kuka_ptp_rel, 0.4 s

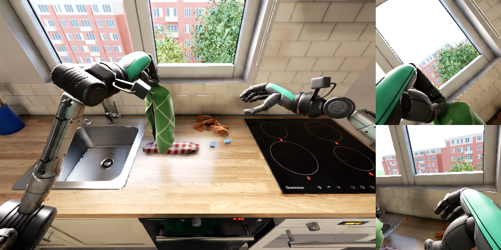R joints 19 66 -14 114 93 -32 27, 510 -198 483, 22 77 -60, 94 0 35, 47, tips 15 16 124, 21 78 125, 4 78 125, -13 78 122, -27 80 109. L joints 33 28 -18 130 23 -67 23, 516 100 563, 65 -24 -72, -68 25 -69, 0, tips 12 -37 125, 17 -50 125, 4 -49 126, -12 -47 122, -28 -48 109. Torso joints 423. Base. Head 0 39. Camera 88 0 733, 77 0 -63, 0 -100 0

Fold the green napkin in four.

R: PTP_REL {A1 0.04, A2 -0.01, A3 -0.04, A4 0.01, A5 -0.06, A6 0.00, A7 0.06}
R: GRIP(47.2)
L: PTP_REL {A1 -3.18, A2 1.28, A3 1.37, A4 4.78, A5 -0.64, A6 -0.79, A7 1.07}
